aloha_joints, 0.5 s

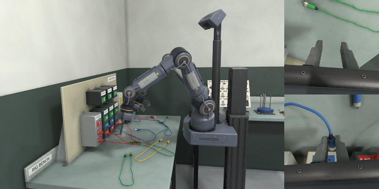R joints -13 46 -15 95 -20 21 11, 578 -171 85, 35 5 -94, -13 99 0, 13. L joints 27 24 5 94 -30 44 19, 487 427 163, 20 9 -98, -42 91 0, 34. Torso joints 517. Base. Camera 142 1599 574, 19 -97 -16, -98 -19 -2
[0.467, 0.426, 0.093, 1.642, -0.519, 0.775, 0.327, 0.31, -0.229, 0.798, -0.258, 1.666, -0.351, 0.365, 0.190, 0.12, 0.517, 0.000, 0.000, 0.000]

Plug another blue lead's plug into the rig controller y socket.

[0.468, 0.425, 0.093, 1.643, -0.518, 0.775, 0.325, 0.31, -0.267, 0.902, -0.314, 1.518, -0.305, 0.419, 0.307, 0.00, 0.517, 0.000, 0.000, 0.000]
